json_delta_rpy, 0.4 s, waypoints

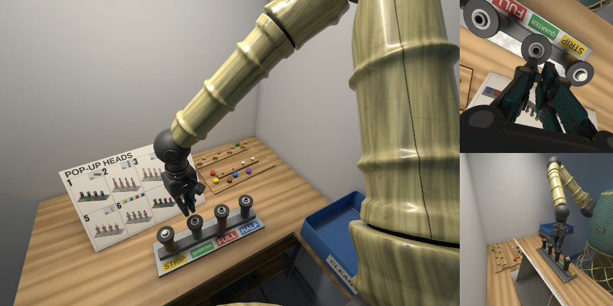R 537 -53 191, 0 0 -100, -28 96 0, 10. Base. Camera 130 -32 711, 72 -30 -63, -38 -93 0

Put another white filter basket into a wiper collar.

{"arm": {"position": {"x": -0.7, "y": -0.7, "z": -3.2}, "rotation": {"roll": 0.5, "pitch": 0.0, "yaw": 0.1}, "grip": 0.00}}
